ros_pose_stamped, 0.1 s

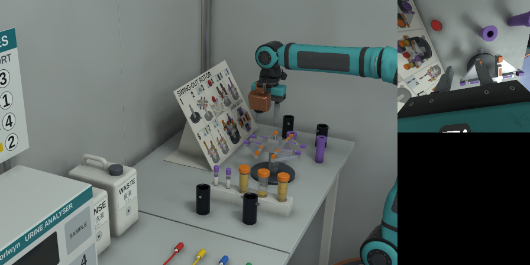R 527 -15 996, 0 1 -100, -99 -12 0, 51. Camera -252 1646 1730, 49 -77 -40, -84 -54 1
pose: {position: {x: 0.5267, y: -0.0154, z: 0.9955}, orientation: {x: -0.748, y: 0.664, z: 0.002, w: 0.003}}
gripper: {position: 0.0509}

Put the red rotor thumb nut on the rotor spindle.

pose: {position: {x: 0.5650, y: -0.0572, z: 0.9593}, orientation: {x: -0.749, y: 0.663, z: -0.001, w: 0.000}}
